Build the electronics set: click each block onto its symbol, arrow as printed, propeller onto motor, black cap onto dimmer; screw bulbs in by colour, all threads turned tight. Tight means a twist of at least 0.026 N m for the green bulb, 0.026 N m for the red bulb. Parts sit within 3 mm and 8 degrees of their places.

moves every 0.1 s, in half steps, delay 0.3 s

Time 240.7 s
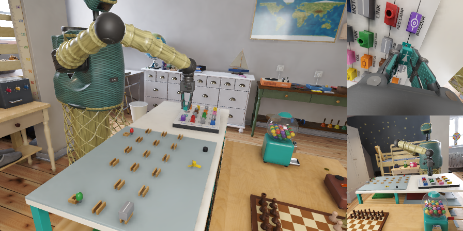C521 R522594534500600500403500524022e437496460

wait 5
R501500502
R501500504
hold
hold
R499498498
R500500500
R500510500501500502500
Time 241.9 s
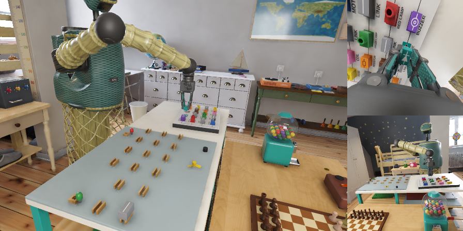C521 R522594535500600500403500524022e437496460

R501522502
R500526500503502501500
R499524498e505520496
R499522498e503518495
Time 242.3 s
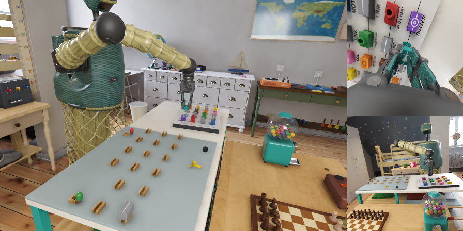C521 R522595534499600500403499524022e437496461

R500524500e506518498
R501528502
R500534500
R500534500
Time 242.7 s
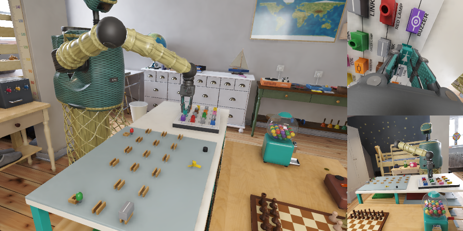C521 R522601534498600501403498525022e438500460

R500544500
R501546502
R500544500
R500532500
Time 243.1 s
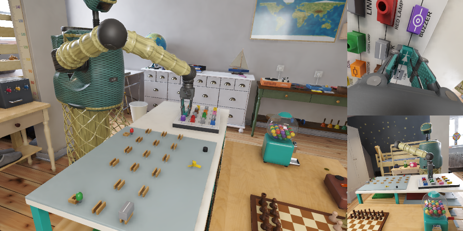C521 R523604534499600500403499525022e440501460

R500516500e501514496
R500512500
hold
hold
